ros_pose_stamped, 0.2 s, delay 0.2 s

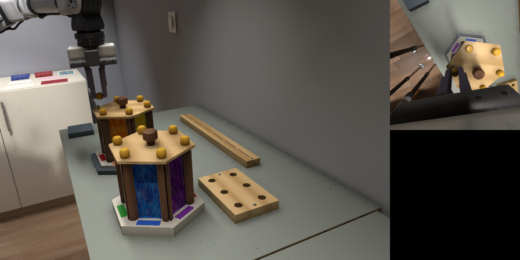R 545 79 186, 1 1 -100, 100 -5 0, 17. Base. Camera 551 -798 388, 25 90 -35, 96 -29 -5
pose: {position: {x: 0.5449, y: 0.0786, z: 0.1858}, orientation: {x: -0.723, y: -0.691, z: -0.004, w: 0.000}}
gripper: {position: 0.0168}
base: {forward: 0.0000, left: 0.0000, turn_left: 0.000}

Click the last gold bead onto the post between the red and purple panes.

pose: {position: {x: 0.5389, y: 0.0767, z: 0.1749}, orientation: {x: -0.724, y: -0.689, z: -0.002, w: -0.001}}
gripper: {position: 0.0000}
base: {forward: 0.0000, left: -0.0001, turn_left: 0.000}
